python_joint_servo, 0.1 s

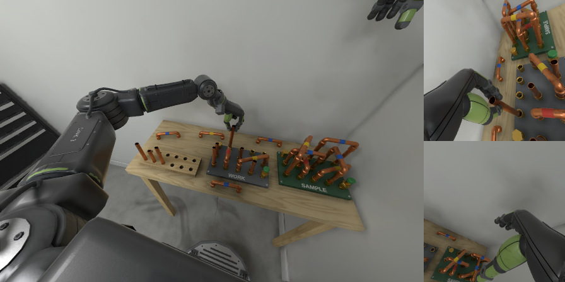R joints 129 26 -82 61 -94 99 -144, 551 -182 522, 0 0 -100, 100 -4 0, 96, tips 15 -12 123, 21 106 124, 4 106 125, -13 107 122, -28 104 102. L joints 86 38 -86 88 93 -52 -7, 557 84 148, 0 -5 -100, -56 82 -4, 7, tips 14 -35 124, 24 -56 126, 6 -59 125, -10 -43 56, -22 -42 51. Torso joints 458. Base. Camera 100 25 560, 64 22 -74, 32 -95 0
right.servo_j([2.245, 0.454, -1.431, 1.062, -1.642, 1.731, -2.511])
right.gripper.move(0.096)
right.move_thumb(0.015, -0.012, 0.123)
right.move_index(0.021, 0.106, 0.124)
right.move_middle(0.004, 0.106, 0.125)
right.move_ring(-0.013, 0.107, 0.122)
right.move_little(-0.028, 0.104, 0.102)
left.servo_j([1.507, 0.663, -1.508, 1.533, 1.623, -0.912, -0.130])
left.gripper.move(0.007)
left.move_thumb(0.014, -0.035, 0.124)
left.move_index(0.024, -0.056, 0.126)
left.move_middle(0.006, -0.059, 0.125)
left.move_ring(-0.010, -0.043, 0.056)
left.move_little(-0.022, -0.042, 0.051)
torso.move(0.458)
base.move(0.000, 0.000, 0.000)

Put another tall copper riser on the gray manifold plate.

left.servo_j([1.498, 0.666, -1.508, 1.539, 1.622, -0.905, -0.128])
left.gripper.move(0.000)
left.move_thumb(0.016, -0.046, 0.121)
left.move_index(0.022, -0.049, 0.123)
left.move_middle(0.006, -0.055, 0.123)
left.move_ring(-0.010, -0.044, 0.055)
left.move_little(-0.021, -0.041, 0.052)
